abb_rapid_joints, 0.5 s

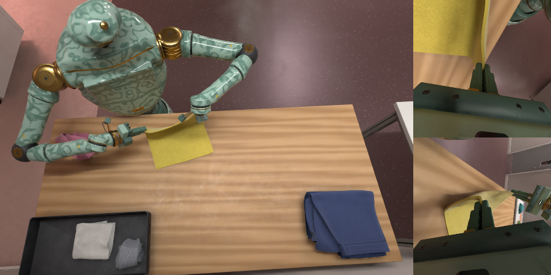R joints 62 47 -77 131 -99 49 -142, 299 2 125, -22 83 -51, -13 49 86, 3. L joints 95 66 -91 132 140 -117 14, 312 264 129, -31 1 -95, -95 4 31, 4. Torso joints 279. Base. Camera 798 130 1108, -34 13 -93, 35 94 0
T_ROB_R: MoveAbsJ [62.2,47.2,-76.7,131.5,-99.4,49.4,-141.5], vmax, fine, tool0;
T_ROB_R: g_MoveTo 3.1;
T_ROB_L: MoveAbsJ [94.7,65.8,-90.9,132.2,140.1,-116.8,14.0], vmax, fine, tool0;
T_ROB_L: g_MoveTo 3.7;
Set_torso [279.1];
Set_base [0.0,0.0,0.0];

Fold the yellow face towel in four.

T_ROB_R: MoveAbsJ [66.1,44.9,-75.2,124.4,-95.7,53.7,-145.6], vmax, fine, tool0;
T_ROB_R: g_MoveTo 0.5;
T_ROB_L: MoveAbsJ [96.4,57.7,-93.4,115.6,149.9,-123.3,9.8], vmax, fine, tool0;
T_ROB_L: g_MoveTo 5.7;
